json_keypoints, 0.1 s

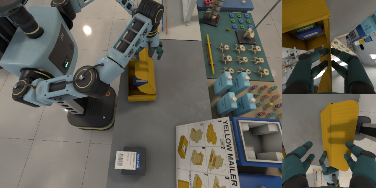R 518 2 269, 0 0 -100, -100 -9 0, 80, tips 19 -48 131, 19 48 131, -19 49 132, -19 -48 131. L 522 84 157, 27 -85 -46, 93 10 36, 0, tips 19 9 129, 19 -7 128, -19 -9 129, -19 10 129. Base. Camera 514 -439 825, -3 39 -92, 100 6 -1
{"right": {"points": [518.4, 2.5, 389.1, 568.3, 6.9, 269.1, 468.4, -2.1, 269.1], "thumb": [19.1, -48.3, 131.1], "index": [18.6, 48.2, 130.9], "middle": [-18.6, 48.6, 131.6], "ring": [-18.6, -47.9, 131.4]}, "left": {"points": [489.1, 185.8, 211.8, 531.2, 85.3, 160.5, 512.7, 83.2, 153.2], "thumb": [18.7, 8.8, 128.5], "index": [18.6, -6.9, 128.1], "middle": [-18.6, -8.7, 128.7], "ring": [-18.6, 9.7, 129.0]}, "base": [0.0, 0.0, 0.000]}

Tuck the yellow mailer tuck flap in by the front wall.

{"right": {"points": [517.7, 2.5, 361.6, 567.7, 6.9, 241.6, 467.6, -2.5, 241.7], "thumb": [19.1, -48.5, 131.1], "index": [18.6, 48.5, 131.6], "middle": [-18.6, 49.0, 131.5], "ring": [-18.6, -48.3, 131.4]}, "left": {"points": [490.1, 184.7, 213.0, 531.2, 84.4, 160.5, 512.5, 82.4, 153.5], "thumb": [18.7, 7.9, 128.0], "index": [18.6, -3.9, 126.6], "middle": [-18.6, -6.7, 127.7], "ring": [-18.6, 6.8, 127.5]}}
